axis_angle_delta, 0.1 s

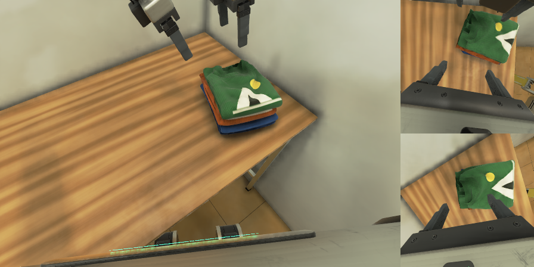R 556 -132 1009, 6 -20 -98, -96 -27 0, 91. L 520 2 1008, 13 -38 -91, -95 -31 0, 90. Base. Head -6 57. Camera 109 -7 1251, 54 -5 -84, -10 -99 0

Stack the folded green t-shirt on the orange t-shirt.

right position: -1.5 2.5 1.2; rotation: 0.34 0.23 0.91 3.2; gripper: 9.4
left position: -2.2 3.1 1.0; rotation: 0.38 0.26 0.89 4.4; gripper: 9.3
base: 0.0 0.0 0.0
head: -0.1 -0.1
